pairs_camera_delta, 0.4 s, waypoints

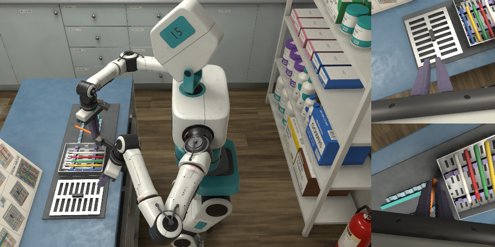R -402 48 1704, -1 71 70, -49 60 -63, 9. L -311 215 1420, -48 58 66, 15 -69 71, 13. Base. Camera 1299, 2 -72 -70

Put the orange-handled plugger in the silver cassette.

R: position x=+24 y=+37 z=-31 rotation rx=+0.5 ry=-21.2 rz=-20.8 grip=-9 | L: position x=+0 y=+0 z=+0 | base forward=+0 left=+0 turn_left=+0.0
